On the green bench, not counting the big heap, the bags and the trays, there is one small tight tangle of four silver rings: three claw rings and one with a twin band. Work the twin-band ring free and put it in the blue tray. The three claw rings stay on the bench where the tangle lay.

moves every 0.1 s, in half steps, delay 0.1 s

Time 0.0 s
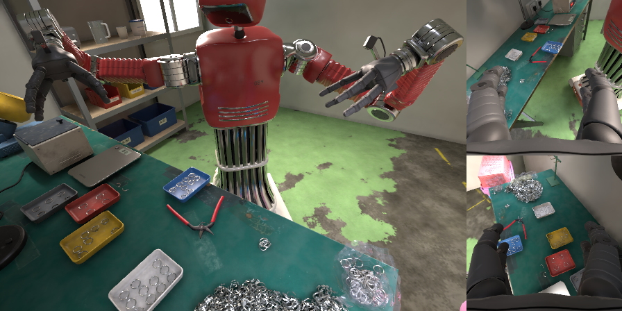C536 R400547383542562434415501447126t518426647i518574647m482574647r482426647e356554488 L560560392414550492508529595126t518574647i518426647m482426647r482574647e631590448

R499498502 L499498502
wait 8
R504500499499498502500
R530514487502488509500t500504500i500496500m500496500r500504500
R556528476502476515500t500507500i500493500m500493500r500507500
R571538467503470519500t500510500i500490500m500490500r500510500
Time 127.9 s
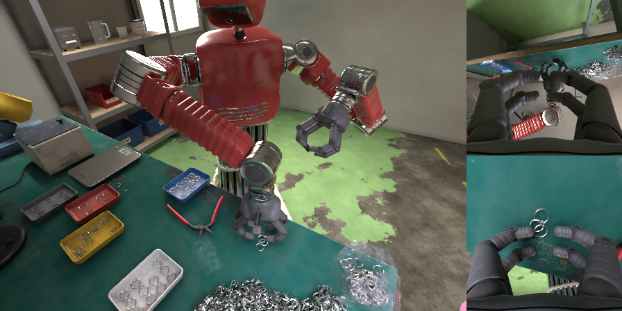C536 R510629347500600500401500517028t518478631i518522631m482521631r482479631e445536384 L547594387440567456559500419014t519515630i518486630m482485630r482515631e624610457

R496456501474484497500m500508500
R491446504469482498500
R483438502468482498500e454452519
R471436501468482498500e441456521
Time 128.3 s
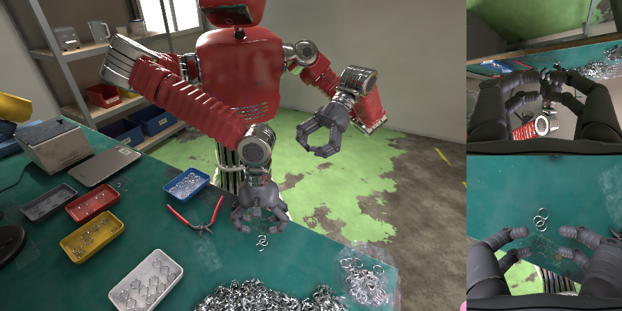C536 R509621346502599485400503508042t518471631i518529631m482529631r482471631e441527386 L547594387440567456559500419014t519515630i518486630m482485630r482515631e624610457

R459442499469480498500e438458525
R451446499469480498500e425474524
R448454501470482496500e413492523
R442456499468482496500e403506524
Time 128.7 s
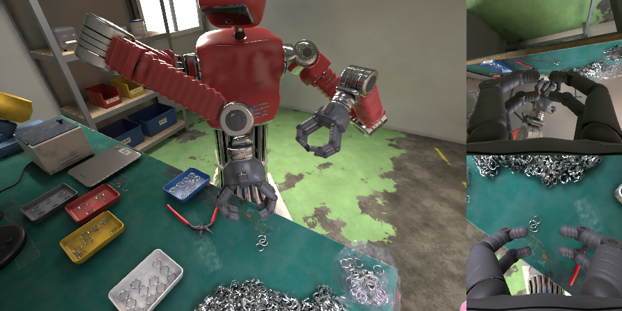C536 R501609345507593463400505492044t518470631i518530631m482530631r482471631e427518391 L547594387440567456559500419014t519515630i518486630m482485630r482515631e624610457

R442458499468482498500e404514526
R442458499469482498500e407518531
R441458497468480498500e401532536
R441456497468480498500e404532543
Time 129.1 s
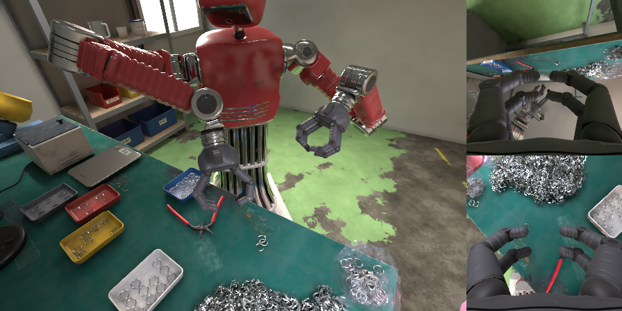C536 R489600344516581444403504478044t518470631i518530631m482530631r482471631e406521397 L547594387440567456559500419014t519515630i518486630m482485630r482515631e624610457

R445462498471484499500
R467474500482490499500
hold
hold
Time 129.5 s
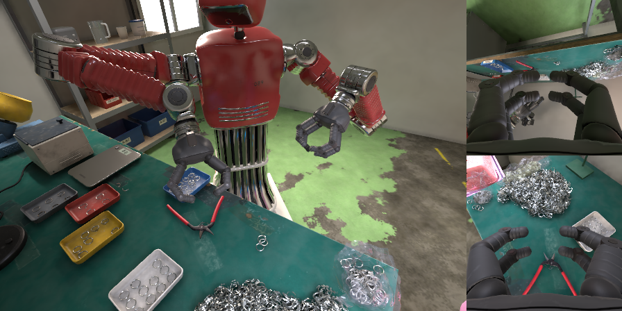C536 R479592343525568431406500466044t518470631i518530631m482530631r482471631e389526406 L546594387440567456559500419014t519515630i518486630m482485630r482515631e624610457

hold
hold
hold
R499498502
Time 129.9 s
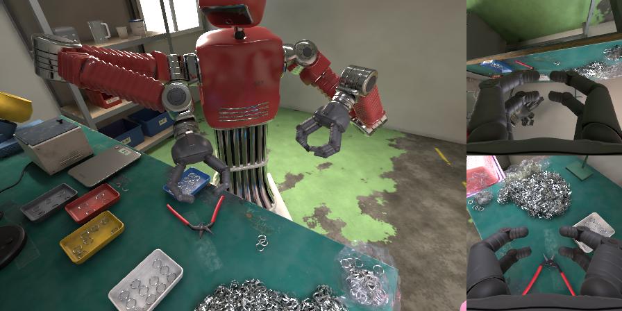C536 R479592343525568431406499466044t518470631i518530631m482530631r482471631e389526406 L547594387440567456559500419014t519515630i518486630m482485630r482515631e624610457

hold
hold
hold
hold
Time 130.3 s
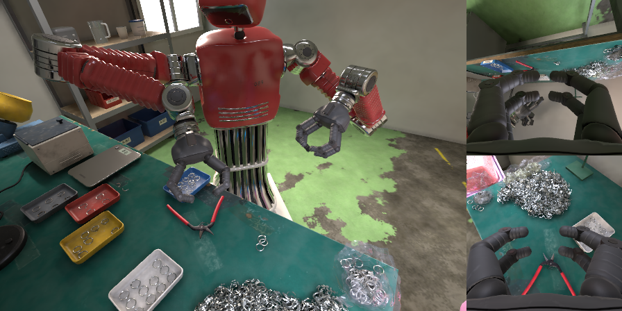C536 R479592343525568431406499466044t518470631i518530631m482530631r482471631e389526406 L547594387440567456559500419014t519515630i518486630m482485630r482515631e624610457

hold
